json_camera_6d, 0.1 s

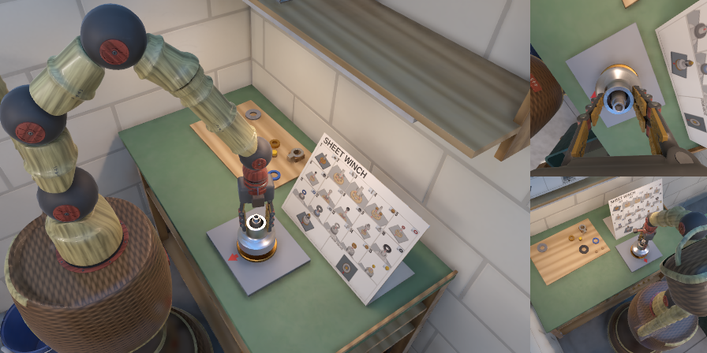R -25 136 1223, -1 69 72, 99 -11 11, 56. Base. Camera 1104, 0 -69 -72
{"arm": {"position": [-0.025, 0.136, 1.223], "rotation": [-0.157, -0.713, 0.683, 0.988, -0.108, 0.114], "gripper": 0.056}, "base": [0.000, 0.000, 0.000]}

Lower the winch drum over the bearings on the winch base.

{"arm": {"position": [-0.025, 0.138, 1.226], "rotation": [-0.157, -0.713, 0.683, 0.988, -0.110, 0.112], "gripper": 0.046}, "base": [0.000, 0.000, 0.000]}
